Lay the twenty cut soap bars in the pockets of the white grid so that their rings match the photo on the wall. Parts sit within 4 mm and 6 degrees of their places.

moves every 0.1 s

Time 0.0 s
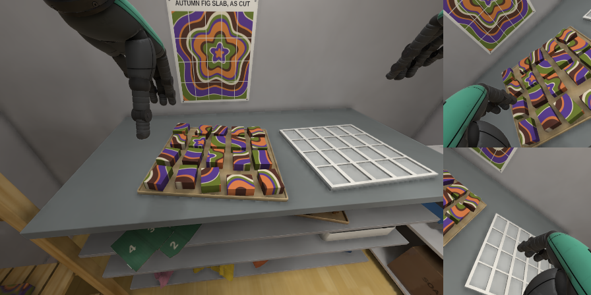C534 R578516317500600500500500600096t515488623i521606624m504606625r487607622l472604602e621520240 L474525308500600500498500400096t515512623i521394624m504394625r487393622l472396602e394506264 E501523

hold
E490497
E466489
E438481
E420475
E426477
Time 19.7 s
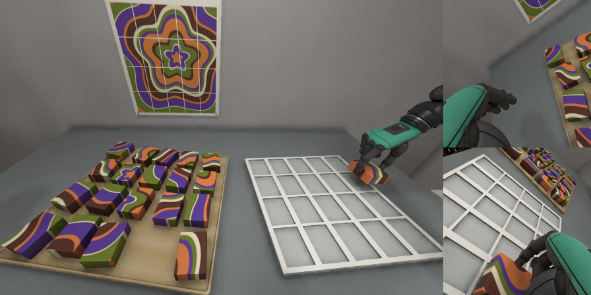C534 R608577339500600500400500491034t516513624i515579625m506545562r490543556l478541551e617535265 L388541296500600500517500401096t515512623i521394624m504394625r487393622l472396602e371536201 E490523

hold
R500501501
R499504501
R497507501
R496510502500499500500
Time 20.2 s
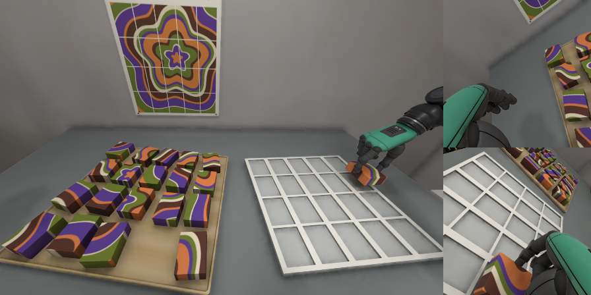C534 R608579340500600500400500491034t516513624i515579625m506545562r490543556l478541551e617536265 L388541296500600500517500401096t515512623i521394624m504394625r487393622l472396602e371536201 E490523

R497511502
R497513502500499500500
R498513501
R499511501
R500508500
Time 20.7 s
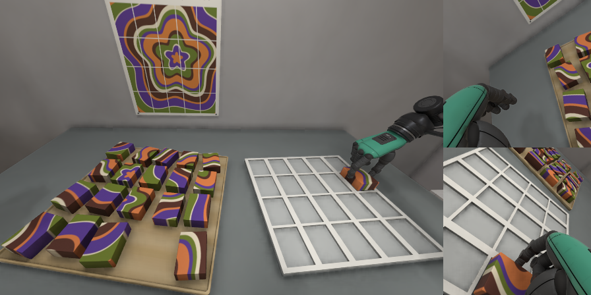C534 R607586341500600499401500490034t516513624i515579625m506545562r490543556l478541551e616537266 L388541296500600500517500401096t515512623i521394624m504394625r487393622l472396602e371536201 E490523

R500505500
R500503500
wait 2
Rt500507499i500493499
R500501499t500501500i500500501
Rt500499500i500501500
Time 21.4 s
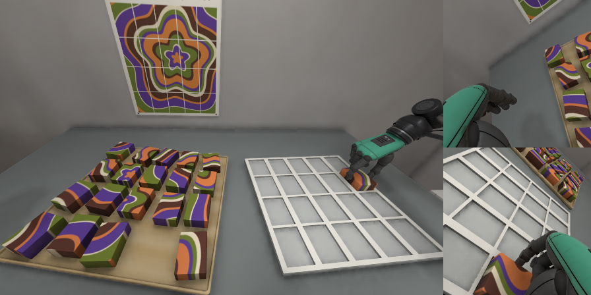C534 R607587341500600500401500490035t515512624i515580626m506545562r490543556l478541551e616538266 L388541296500600500517500401096t515512623i521394624m504394625r487393622l472396602e371536201 E490523

Rt500499500i500501500
Rt500498500i500502500
Rt500497500i500503500
Rt500496500i500503500
Rt500498500m500499504r500499502l500499502
R500495500m500499506r500500504l501498505
R500487500m500500506r500499504l500499504
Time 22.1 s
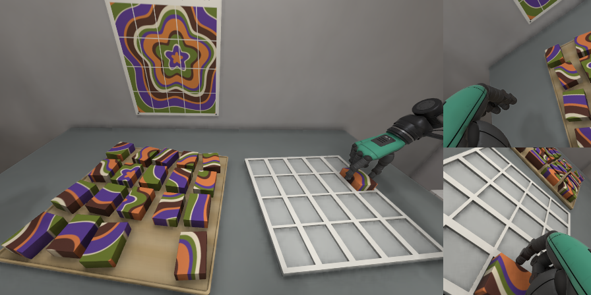C534 R607586341500600500401500490041t515508624i515584626m506544567r490543559l479540554e616538266 L388541296500600500517500401096t515512623i521394624m504394625r487393622l472396602e371536201 E490523

R495479500m500500506r500498506
R486473500m500500505l500500502
R472475499500501500500m500499505r500500503
R455481499500503500500r500500502
R441490498500504500500r500500502l500500502e504495494
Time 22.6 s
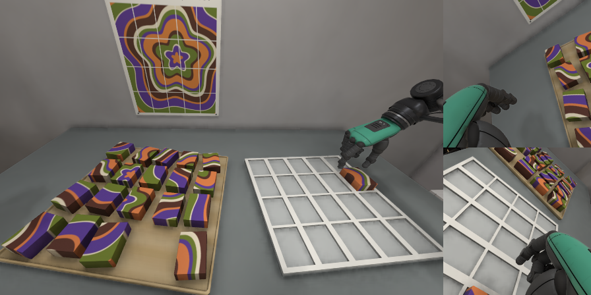C534 R593575340501600500400501492041t515508624i515584626m506543574r490541564l478540557e617536265 L388541296500600500517500401096t515512623i521394624m504394625r487393622l472396602e371536201 E490523

R432495498500504501500
R428498498500504501500
R426500498500504501500l501500501
R425500498500504501500
R425500498501504501500
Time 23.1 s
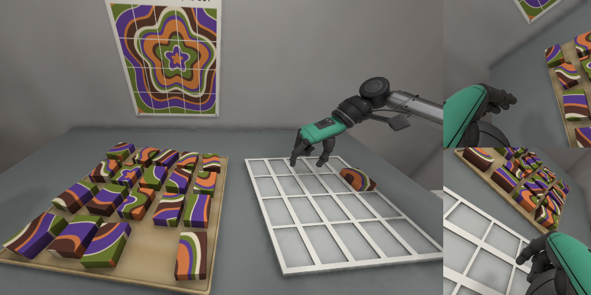C533 R557575339501600499400501499040t515508624i515584626m506543574r490541566l479540559e616535267 L388541296500600500517500401096t515512623i521394624m504394625r487393622l472396602e371536201 E490523

R425500498501504501500e485495522
R426500498501504501500e481491525
R425500498500504501500l500499501
R425500498500504501500
R425500498500504501500e467491531
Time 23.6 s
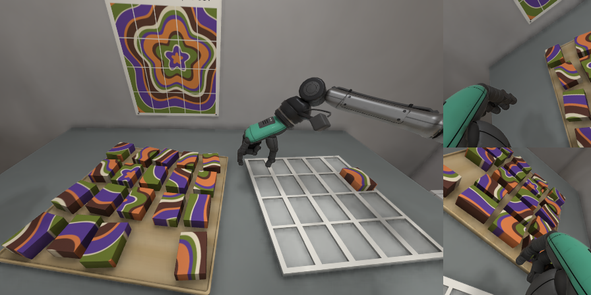C534 R519575338500600499400500506040t515508624i515584626m506543574r490541566l479539560e605532280 L388541296500600500517500401096t515512623i521394624m504394625r487393622l472396602e371536201 E490523

R426500498501505500500e462490531
R425500498501505500500e457489530
R425501498501504501500e453490528
R430503498501504501500e452491524
R438507499501504501500e453494520
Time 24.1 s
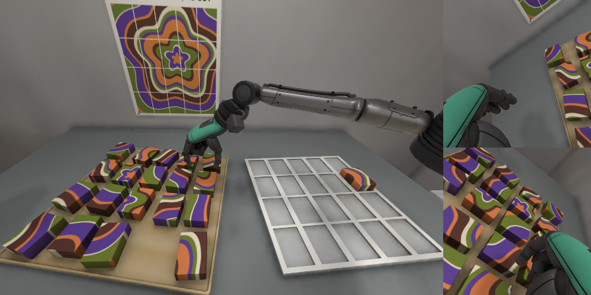C533 R483576336501600499401501513040t515508624i515584626m506543574r490541566l479539560e583527295 L388542296500600500517500402096t515512623i521394624m504394625r487393622l472396602e372536201 E490523

R450510499
R465514500501502500500
R480512500
hold
R498501500
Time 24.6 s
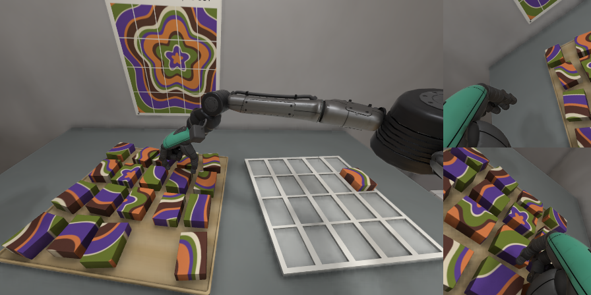C534 R470580336501600500401501516040t515508624i515584626m506543574r490541566l479539560e570527299 L388541296500600500517500401096t515512623i521394624m504394625r487393622l472396602e371536201 E490523

R500500500500500501500
R500500500
hold
R500503499t500498500i500503500
R499510497500499500500
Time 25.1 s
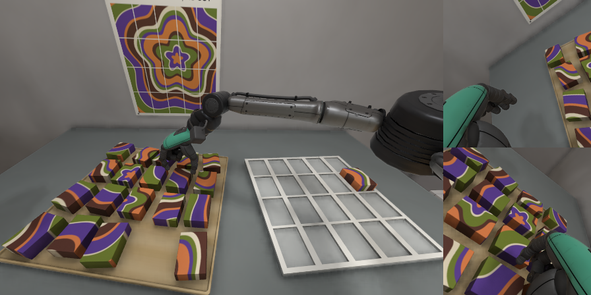C533 R470581336500600500401500515042t515508624i515586626m506543574r490541566l479539560e570527299 L388541296500600500517500401096t515512623i521394624m504394625r487393622l472396602e371536201 E490523

R498515496
R498516497500499500500
R499514498500499500500
R500511499
R500506499
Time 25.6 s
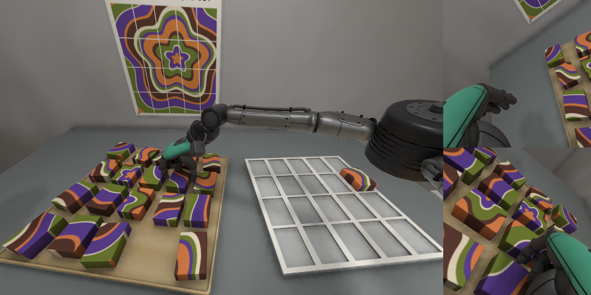C534 R469588335500600500401500514044t515507624i515587626m506543574r490541566l479539560e570531300 L388541296500600500517500401096t515512623i521394624m504394625r487393622l472396602e371536201 E490523

R500503500
hold
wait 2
Rt500506500i500495500
Ri500490500
Ri500495500
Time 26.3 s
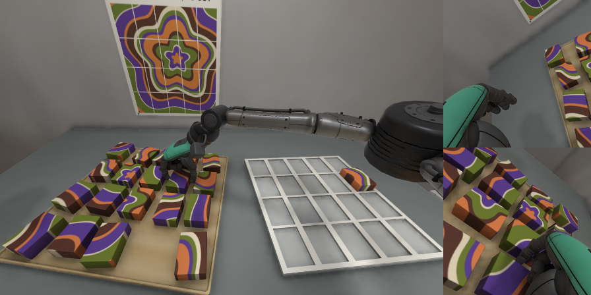C533 R469589335500600500401500514037t515511624i515582626m506543574r490541566l479539560e570531300 L388541296500600500517500401096t515512623i521394624m504394625r487393622l472396602e371536201 E490523

Rt500504500i500496500
Rt500501500
Rt500507500i500492499m500500498r500500499l500501498
Rt500512499i501486498m500500497r500500497l501500497
Rt501514499i502486498m500500497l501500497
R501495500t501516498i502485498m500500497r500500497l501501497e501495499
R500488500m500500497r500500497l501500497e500492499
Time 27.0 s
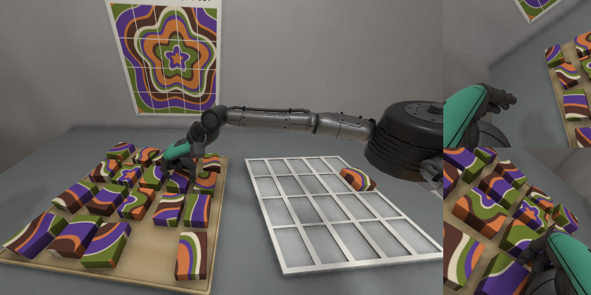C534 R469588335500600500401500514033t515513624i516579625m506543571r490540563l479539556e570531300 L388541296500600500517500401096t515512623i521394624m504394625r487393622l472396602e371536201 E490523

R501478500500501500500i501485498m500500497l500500498e501488498
R503469500500502500500m500500497r500500497l500500498
R514465502500509500500
R530469505500518500500m500500497r500501497l500501498
R547478508500528500500e540476480
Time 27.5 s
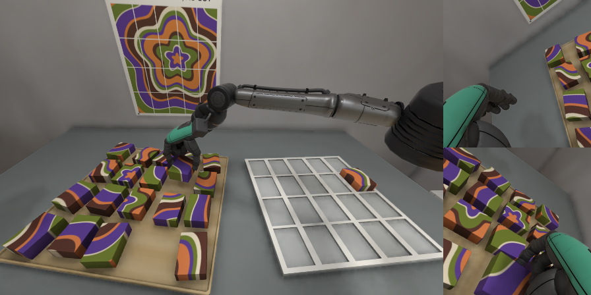C533 R475575336500600500404500526033t515513624i515579625m506544566r490541559l479540553e576523297 L388542296500600500517500401096t515512623i521394624m504394625r487393622l472396602e372536201 E490523

R557488510500534500500m500500497l500501498e544480475
R560494511500537500500m500501498r499501498e542484473
R561498511499537500500e538490473
R561499512500538500500
R562500512500538499500
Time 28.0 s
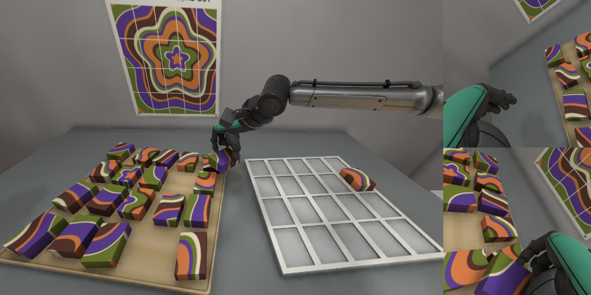C533 R505572342499600500437499578033t515513624i515579625m506544563r490542556l478541551e596516284 L388542296500600500517500401096t515512623i521394624m504394625r487393622l472396602e371536201 E490523

R562499512500538499500
R562499512499538499500e522503480
R562500512499538499500e517502483
R562500512500538499500e514503485
R563500512500539499500e511503488
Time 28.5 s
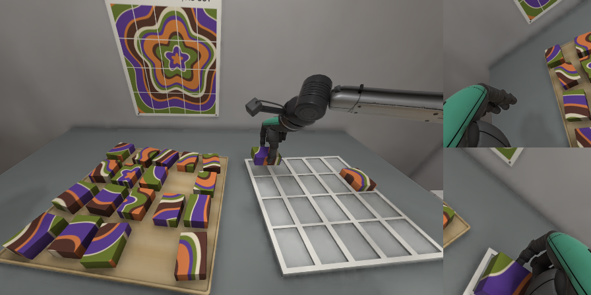C533 R536572348499600500499500600033t515513624i515579625m506544563r490542556l478541551e607518274 L388541296500600501517500401096t515512623i521394624m504394625r487393622l472396602e371536201 E490523

R563501512499539499500
R563499512499539499500
R563500512499538499500
R562500512499538498500e500500500
R563500512499538498500e498503504
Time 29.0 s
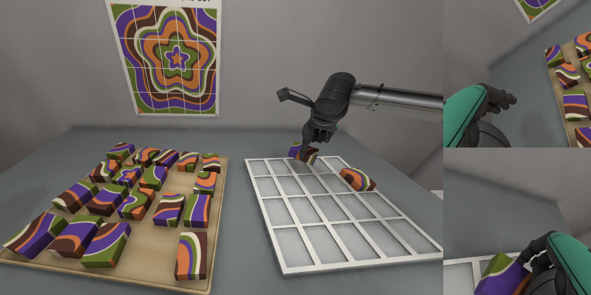C533 R567572354499600500561501579033t515513624i515579625m506544563r490542556l478541551e611521270 L388541296500600500517500401096t515512623i521394624m504394625r487393622l472396602e371536201 E490523

R563500512499539499500
R563501512500539499500
R558503511500536499500
R552506509499532499500t502514498m500501499r500501499l500501500
R541510507499526499500
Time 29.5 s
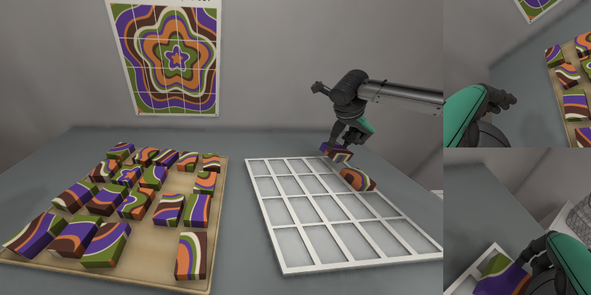C534 R597573360499600500596501527033t515513624i515579625m506545563r490542556l478541551e608523274 L388541296500600501517500401096t515512623i521394624m504394625r487393622l472396602e371536201 E490523

R530513505500518499500
R517511503500511499500
R508505501
hold
hold
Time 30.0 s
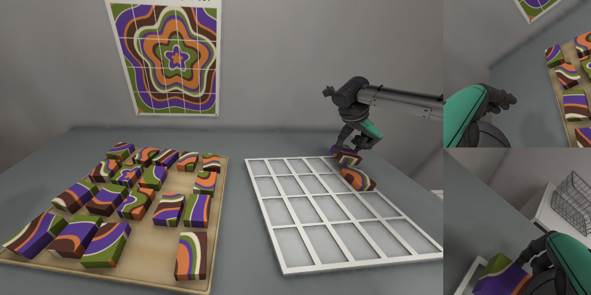C534 R606577361500600500600500509034t516513624i515579625m506545562r490543556l478542551e606524277 L388541296500600500517500401096t515512623i521394624m504394625r487393622l472396602e371536201 E490523

hold
R499505502500498500500e498497501
R499512503500497500500
R499515502
R500516500500499500500
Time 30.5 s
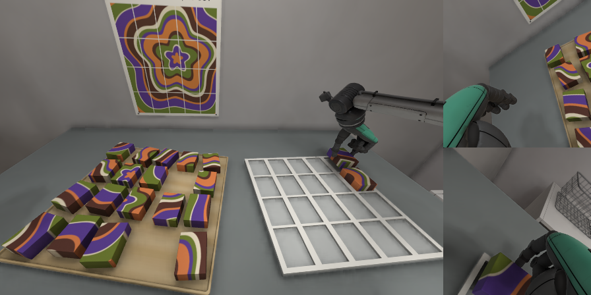C534 R605582362500600500599500512034t516513624i515579625m506545562r490543556l478542551e606524277 L388541296500600500517500401096t515512623i521394624m504394625r487393622l472396602e371536201 E490523

R500514500
R500512499
R500508500
R500506500
Rt500514498i501486498
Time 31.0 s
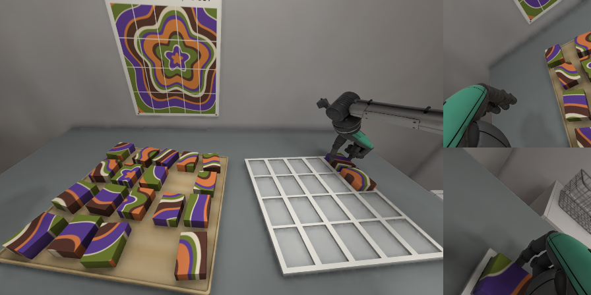C533 R605587362500600500599500512034t516513624i515579625m506545562r490543556l478542551e606526278 L388541296500600501517500401096t515512623i521394624m504394625r487393622l472396602e371536201 E490523

hold
hold
R500500500
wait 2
R500500500
R500499500
hold
Rt499514499
hold
Rt499513499i501487499
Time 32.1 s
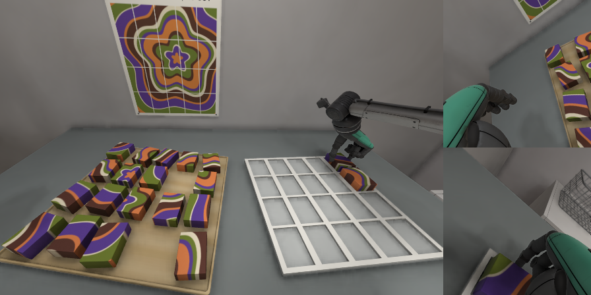C534 R605586362500600500599500512034t515513624i515578625m506545562r490543556l478542551e606526278 L388541296500600500517500401096t515512623i521394624m504394625r487393622l472396602e371536201 E490523

R500500500t500506500i501494500
Rt501500500i500501500
Rt501499500
Rt500499500i500502500
Rt500498500i500502500
Rt500497500i500503500
Rt500497500i500503500
Rt500499500i500503500m500499505r500499504l501498502
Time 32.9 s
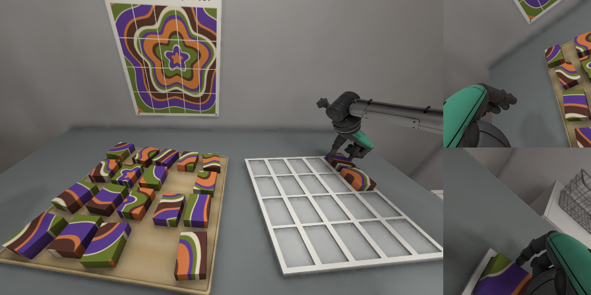C534 R605587362500600500599500512041t516509625i515583625m506545562r490543556l478542551e606526278 L388541296500600500517500401096t515512623i521394624m504394625r487393622l472396602e371536201 E490523

Rm500499506r500499503l500499503
Rt499500500m500500506r500498507l501498506
R500495499t499500500m500500506r500499504l500499504
R499488499m500499505
R494481499500497500500m500499504r500500502l500500502
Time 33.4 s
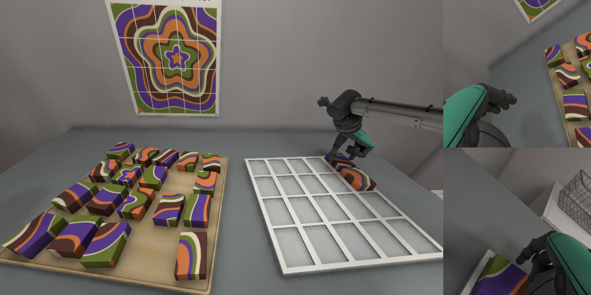C534 R605585362500600500599500512041t515508624i515585625m506544572r490541562l478539557e606526278 L388541296500600500517500401096t515512623i521394624m504394625r487393622l472396602e371536201 E490523

R485477499500493500500r500499503
R471479500500486500500m500500501r500500502l501500502
R457484500500478500500m500500501r500500502
R445491500500472500500l501500501e499494499
R437496500500469500500e497491500
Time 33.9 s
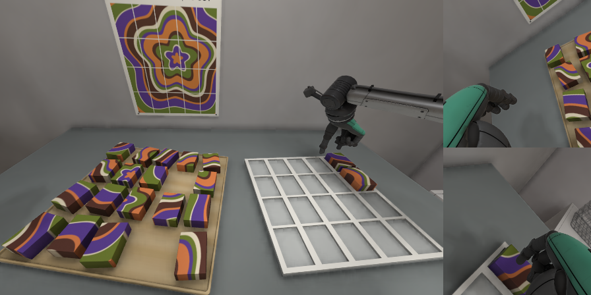C534 R589576362500600500592500540041t515508624i515585625m506544574r490540566l479539559e607523276 L388541296500600500517500401096t515512623i521394624m504394625r487393622l472396602e371536201 E490523

R433499500500467500500
R432499500500466500500
R432501499500465501500
R432500500500465501500e488495510
R432500500500466501500e484492512
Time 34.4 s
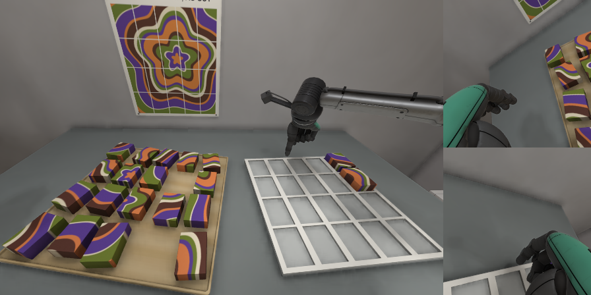C533 R555576362500600500553500585041t515508624i515585625m506544574r490540566l479539559e602520280 L388542296500600500517500402096t515512623i521394624m504394625r487393622l472396602e371536201 E490523

R432499500500466501500
R432499500500466501500
R433500500500466501500
R433500500500465501500e475498517
R432500500500465501500e472497517
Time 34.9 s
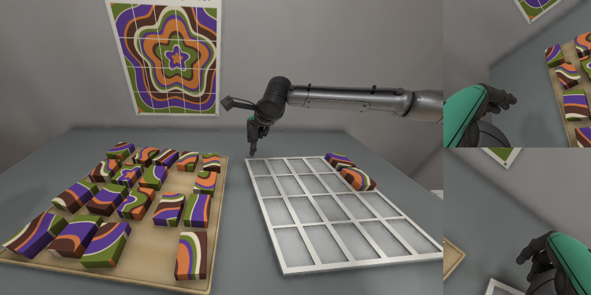C534 R520576361501600500496500600041t515508624i515585625m506544574r490540566l479539559e592519288 L388541296500600500517500401096t515512623i521394624m504394625r487393622l472396602e371536201 E490523

R432499501500466501500
R432501501500466501500
R432500501500466501500
R432500501500466501500
R432500501501466501500e451514517
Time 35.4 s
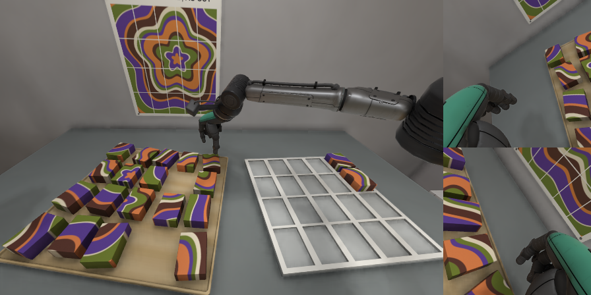C533 R486576361501600499440501580041t515508624i515585625m506544574r490540566l479539559e573522298 L388542297500600500517500402096t515512623i521394624m504394625r487393622l472396602e371536201 E490523

R433501501501466501500
R437504501501469501500
R445508501500472501500
R457512500500478501500
R470514500500485501500
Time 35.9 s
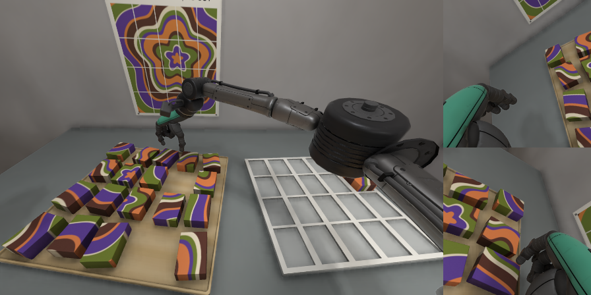C534 R456578361500600500408500540041t515508624i515585625m506544574r490540566l479539559e545532302 L388541296500600500517500402096t515512623i521394624m504394625r487393622l472396602e372536201 E490523

R483511500500492500500
hold
hold
hold
hold
